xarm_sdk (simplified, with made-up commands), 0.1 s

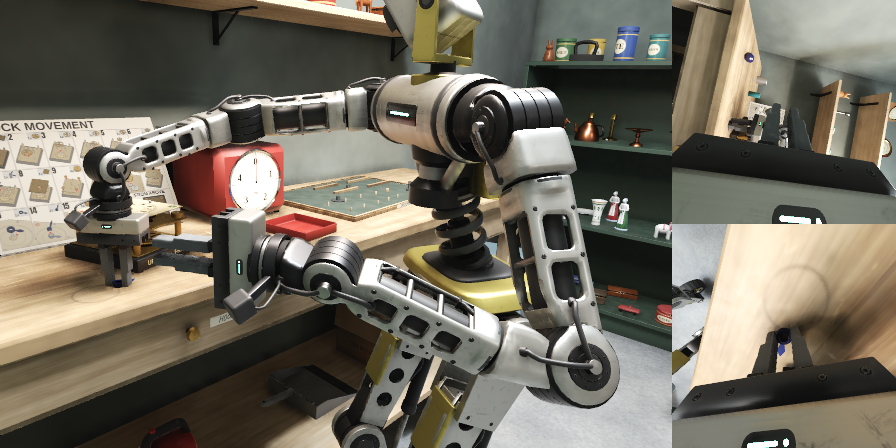R 584 -146 13, 0 0 -100, 95 -32 0, 20. L 485 171 169, 87 -50 0, 0 0 100, 12. Base. Camera 459 773 370, -29 -92 -27, -96 29 3
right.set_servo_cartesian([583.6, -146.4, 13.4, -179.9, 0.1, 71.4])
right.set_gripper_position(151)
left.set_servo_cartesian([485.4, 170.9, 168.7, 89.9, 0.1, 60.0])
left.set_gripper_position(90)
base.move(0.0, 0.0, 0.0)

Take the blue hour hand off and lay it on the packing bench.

right.set_servo_cartesian([583.4, -146.6, 13.5, -179.9, 0.1, 71.5])
right.set_gripper_position(259)
left.set_servo_cartesian([485.1, 171.0, 169.0, 89.9, 0.1, 60.0])
base.move(-0.1, 0.0, 0.0)
